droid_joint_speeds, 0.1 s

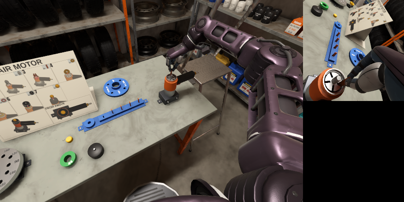R joints 90 49 -93 60 130 -74 -75, 564 -247 192, 1 6 -100, 18 98 6, 0, tips 12 34 104, 14 46 106, 6 37 56, -8 34 50, -18 34 46. Torso joints 717. Base. Camera 124 -24 580, 59 -17 -79, -28 -96 0

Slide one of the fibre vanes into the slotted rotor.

[-0.06, 0.00, 0.02, 0.00, -0.02, 0.05, -0.05, 1.00, 0.000, 0.000, 0.000, 0.000, 0.000, 0.000, 0.000, 0.000, 0.000, 0.000, 0.000, 0.000, 0.000, 0.000, 0.000, 0.000, 0.000, 0.000, 0.00]
